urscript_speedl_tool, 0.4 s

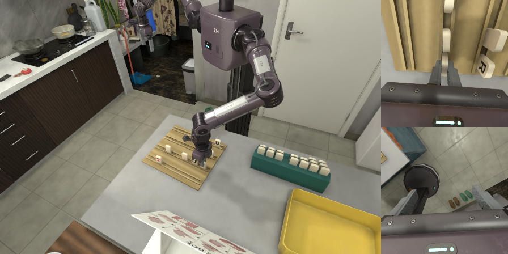R -300 553 1316, 0 100 0, -55 0 84, 110. L 4 892 666, 0 100 0, 55 0 84, 11. Base. Camera 943, -5 69 72, 100 6 0

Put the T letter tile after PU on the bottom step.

speedl(in_tool([0.000, 0.000, 0.000, 0.00, 0.00, 0.00]), a=5) # right
rq_move(0) # right
speedl(in_tool([-0.003, 0.002, -0.065, 0.00, 0.00, 0.00]), a=5) # left
rq_move(255) # left
set_base([0.000, 0.000, 0.000])
